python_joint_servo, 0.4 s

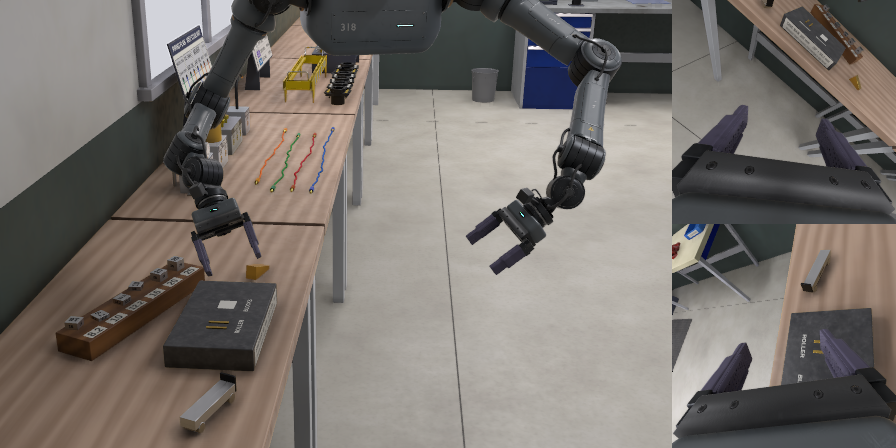R joints -22 26 17 104 -40 -22 -130, 444 -376 184, 72 23 -66, 4 -96 -29, 94. L joints 48 47 -83 77 -38 28 -137, 460 154 168, 0 -80 -59, -94 -20 27, 94. Torso joints 696. Base. Camera 1989 -425 871, -92 16 -37, 17 99 0
right.servo_j([-0.388, 0.451, 0.290, 1.809, -0.704, -0.389, -2.269])
right.gripper.move(0.094)
left.servo_j([0.831, 0.816, -1.443, 1.348, -0.666, 0.496, -2.385])
left.gripper.move(0.094)
torso.move(0.696)
base.move(0.000, 0.000, 0.000)

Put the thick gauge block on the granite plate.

right.servo_j([-0.403, 0.513, 0.391, 1.687, -0.688, -0.378, -2.284])
right.gripper.move(0.054)
left.servo_j([0.832, 0.816, -1.443, 1.349, -0.666, 0.495, -2.384])
